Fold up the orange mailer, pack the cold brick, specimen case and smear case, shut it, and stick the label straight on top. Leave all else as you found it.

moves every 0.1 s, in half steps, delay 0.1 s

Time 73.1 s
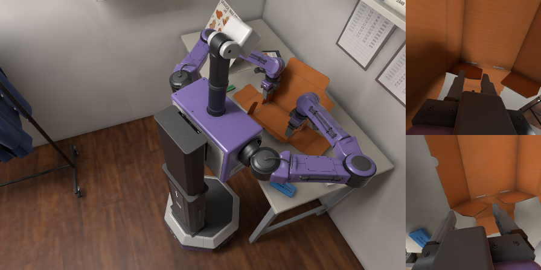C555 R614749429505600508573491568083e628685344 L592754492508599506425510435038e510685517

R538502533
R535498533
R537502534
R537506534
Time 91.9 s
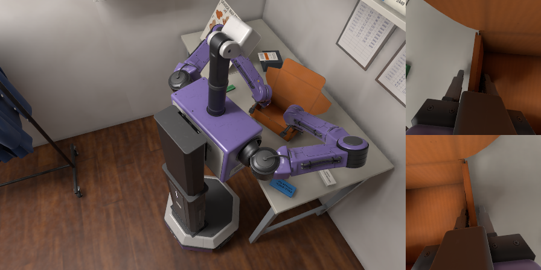C555 R630768443546587520570479432033e628682362 L585769491518587547567524430042e520675509

hold
hold
hold
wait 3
R506500505506500502517e503506482 L493496500496498492508
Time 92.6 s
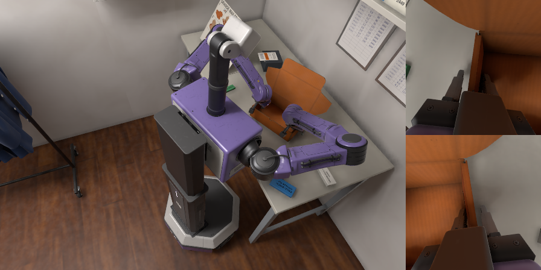C555 R630768443547586519570477432033e628681362 L585768491518587547567524430042e520675509

R503478510513500512500e503500462 L489478495486494485500
R497454518514502532500e502494450 L495454486467492484500
R490426520509504549500e499482454 L506428482449492488500
R487402515491504556500e494466481 L511404485444494506500
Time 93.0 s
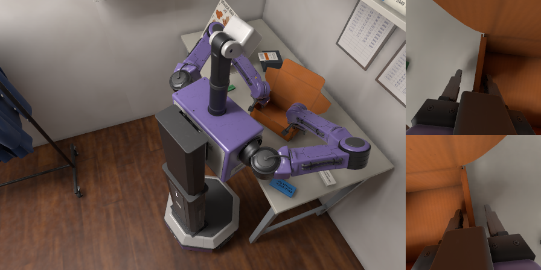C555 R630763445535591523571490431050e628681356 L584763489522591535571510430050e511673513

R492394504478502551500e491458498 L501396496447496521500
R518410469477500535500e492466477 L461410523463500523500
R543438428e494486434 L411436551
R562462392e492504392 L370456573
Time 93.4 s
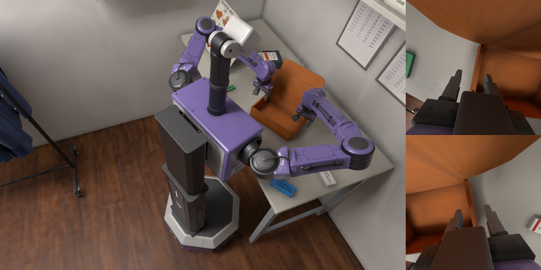C555 R631750443514598514572499430050e627676355 L582750491514598514572500430050e504670515

R563472377e487514376 L366466571
R532474385499500502500e481516384 L440470528
R492474402 L531476478
R441478439 L611482437e630464471
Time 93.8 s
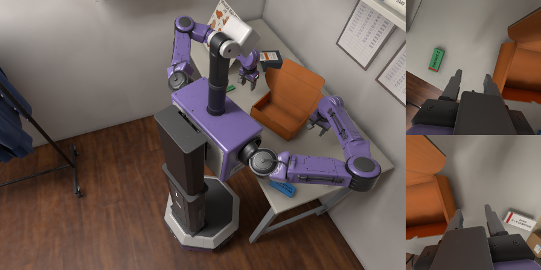C555 R638744423513598513572500430050e625678333 L566743499513598512572499430050e483671520

R407482471 L638486423e657468459
R413488493 L606490436e618484465
R442492502
R473496503 L517498487
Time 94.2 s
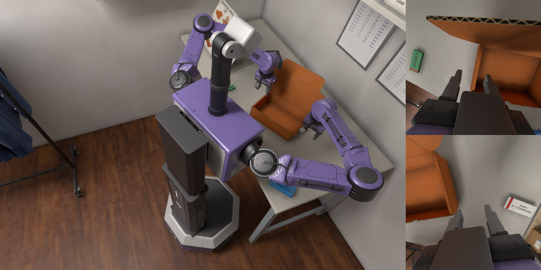C555 R627742420512598513572500430050e623677330 L584742489511599513572501430050e501667515

hold
hold
hold
hold
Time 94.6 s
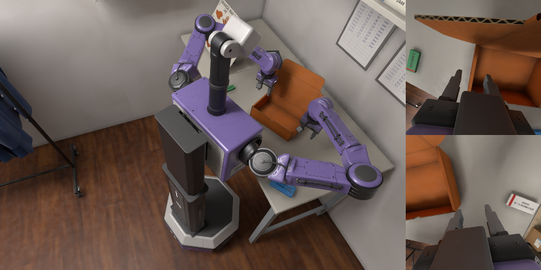C555 R625742420512598512572500430050e623676330 L585742488512598512572500430050e504666514

hold
R498498499
L500498500
R500500497 L500498500
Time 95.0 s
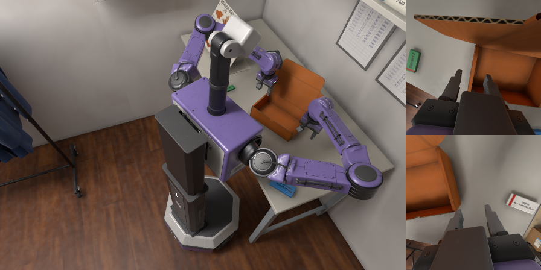C555 R625741420512598512572500430050e623676330 L585742488512598512572500430050e504667514

hold
hold
hold
B496500498
B484500491
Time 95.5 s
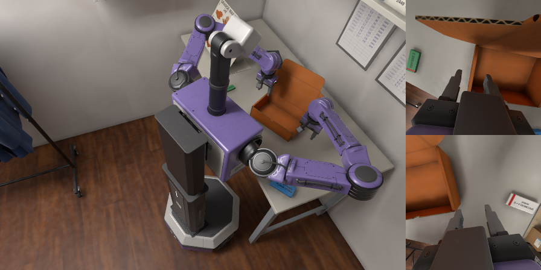C555 R625741420512598512572500430050e623676330 L585741488512598512572500430050e504666514

B467501480
B453501471
L492492490 B446502467
B446502468
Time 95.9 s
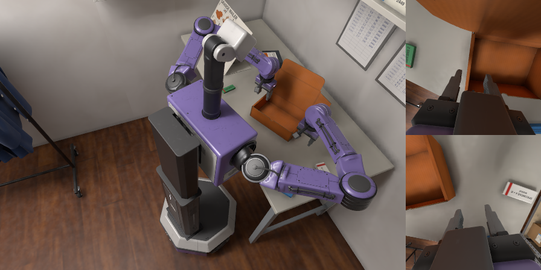C555 R618742408512599511568500427050e611676318 L581742479512599511568500427050e501666507

R500500500 B453501472
B468501483
R503502506 L503506506
hold
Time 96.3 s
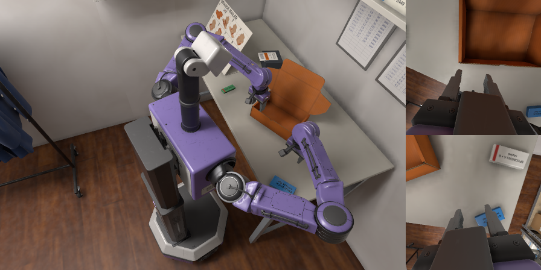C555 R603741387514598511563500422050e591676299 L571741460514598511563500422050e494666496

L506506506
hold
hold
R494498494500506500509
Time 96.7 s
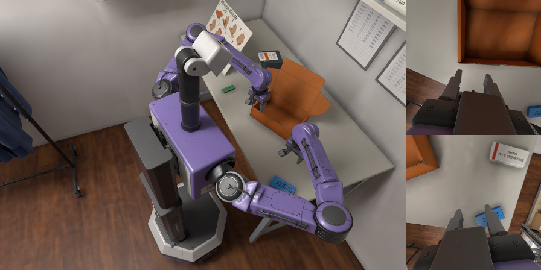C555 R604742388513599511563500422050e590676299 L572742461513599511562500422050e494666496

R491504479500534504500
R486510463500566509510
R478512444499594513500
R472512436500606516509e479506463
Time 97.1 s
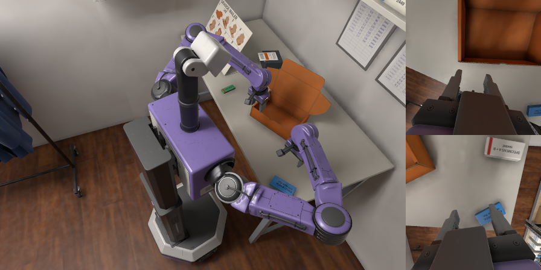C555 R602742386513599509551501414068e589676298 L572741461514598511562500422050e494666496

R470514435500608516500e478512458
R472518436500610516509e476518457
R472528439500608516500e474522456
R473544441498606515503e476530457
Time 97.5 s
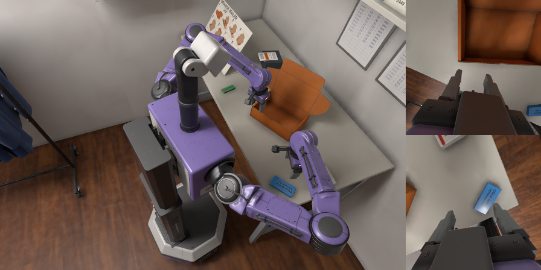C555 R598744375508600503495503400086e586677291 L572741460514598511562500422050e494666496

R476586452499584513500
R482618467500560509500
R490606481
R497564494499514502500
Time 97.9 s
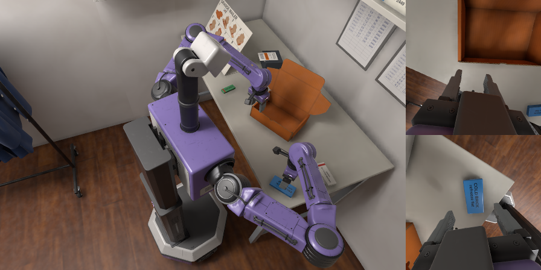C555 R594758367501600501444501417089e583683286 L572741460514598511562500422050e494667496

hold
hold
hold
hold
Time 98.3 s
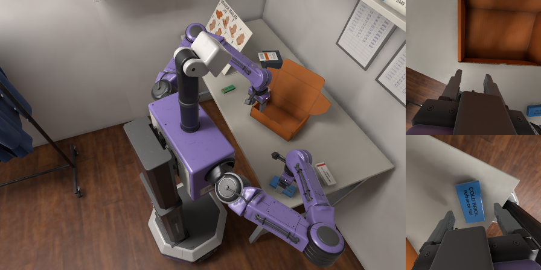C555 R594763366500600500441500419089e584684287 L572741461514598511562500422050e494666496

R503516499500498500500
R504530497500496500500
R504546497
R504548497
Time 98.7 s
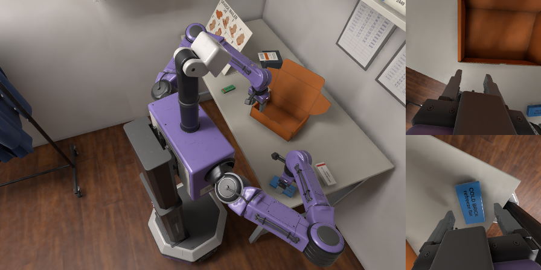C555 R594766366500600500442500418089e585684287 L572741461514598511562500422050e494667496

R501536498
R500520500
hold
hold
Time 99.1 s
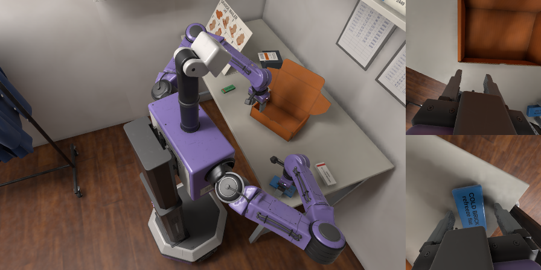C555 R594771366500600500443500418089e586685289 L572741461514598511562500422050e494667496

hold
R500500500500500500460
R500500500500500500460
R500500500500500500460
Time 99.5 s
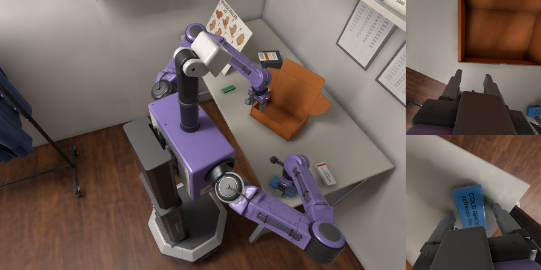C555 R594772366500600500443500418056e586685289 L572741461514598511562500422050e494667496

R500500500500500500490
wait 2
R500494500
R500472500500500500490
R500444500
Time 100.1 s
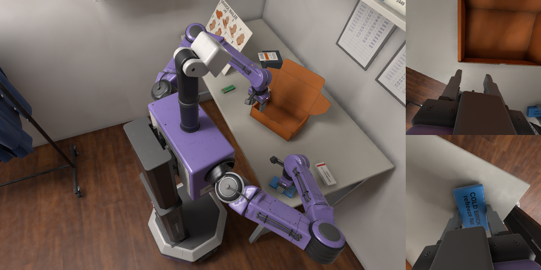C555 R594771366500600500443500418054e585685288 L572741461514598511562500422050e494667496

R500414500e480492475
R498398499e480494475
R498418499e485494482
hold
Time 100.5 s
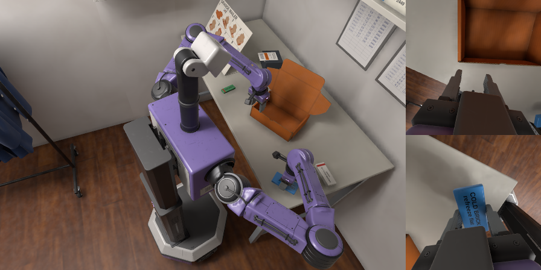C555 R594758366501600501442501418054e583684285 L572741461514598511562500422050e494667496

R500484500
hold
hold
hold
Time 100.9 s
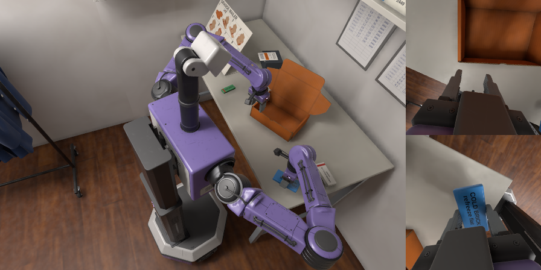C555 R594755366500600500443500418054e582683284 L572741461513598511562500422050e494666496

R500446500
R500402500
R500398500
R498436499
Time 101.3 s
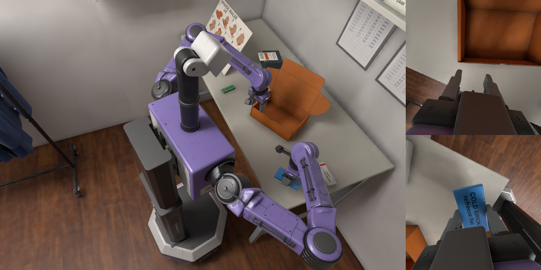C555 R594746366501600501442501418054e581682283 L572741461513598511562500422050e494666496

hold
R500494500
hold
hold
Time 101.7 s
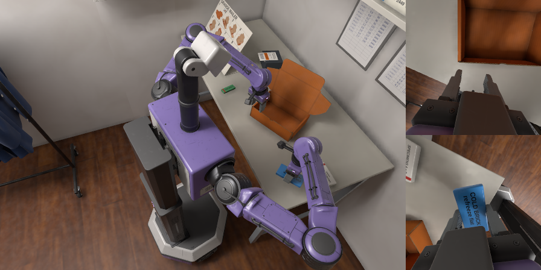C555 R594741366500600500442500418054e580680283 L572741461514598511562500422050e494666496

B504500495
B516500481
L502502501 B531499463
B539498448
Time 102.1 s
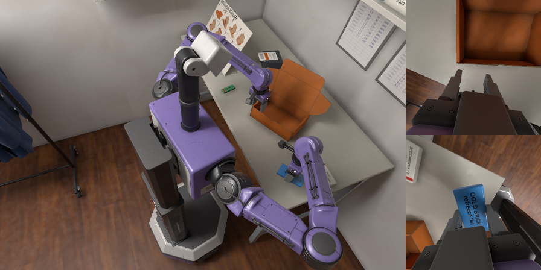C555 R597740365501600500440501420054e582680283 L578741461515598511560500420050e502666499

R511506501 L511506501 B535498450
B521499467
hold
R486492498 L484492498
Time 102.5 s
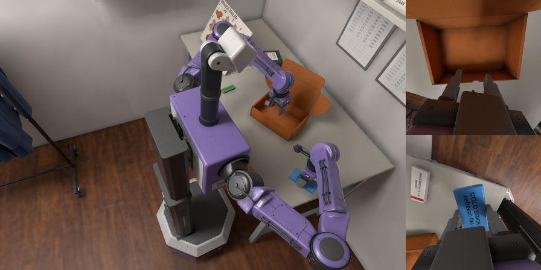C555 R607742360499600500433500426054e582680279 L597742456514599509553500415050e521666501

hold
L500502504
hold
hold
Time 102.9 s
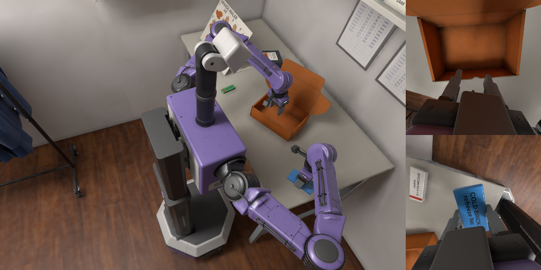C555 R605741359501600500433500426054e581680279 L594742456515598509552500415050e522666501

hold
R494496498
hold
hold
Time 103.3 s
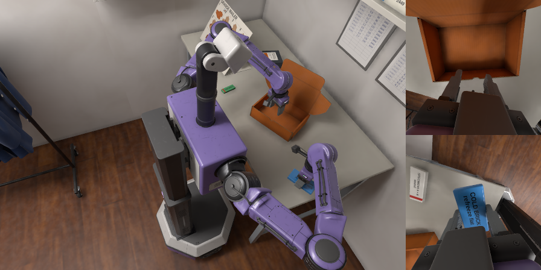C555 R605741359501600500433501426054e582680279 L594741456515598509553500415050e522666501

hold
hold
L464502541496500505503
L431506584494500510505e417520555
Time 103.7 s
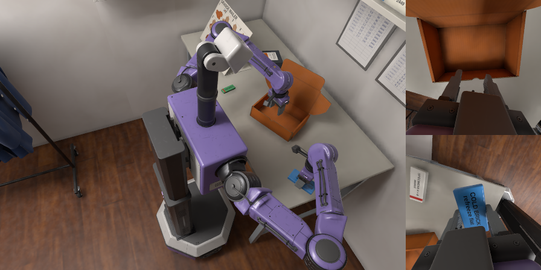C555 R605741359500600500433500426054e582680279 L594742456515598509553500415052e522666501

L401510621492498514500e377532573
L389510634489498515503e364544570
L386510635489498515500e360548557
L387510633491500518503e361552545
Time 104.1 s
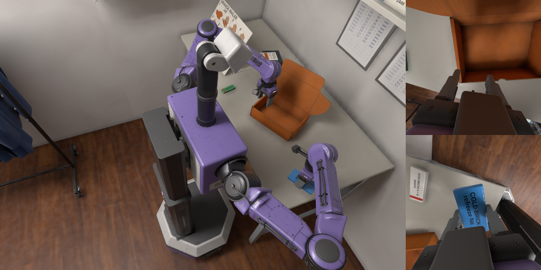C555 R605741359500600500433500426054e581680279 L580743474508600504553499415058e507670510

L387510633491500518500e367556530
L387510633491500518503e374560518
L386510635491498518500
L386514635491498518500
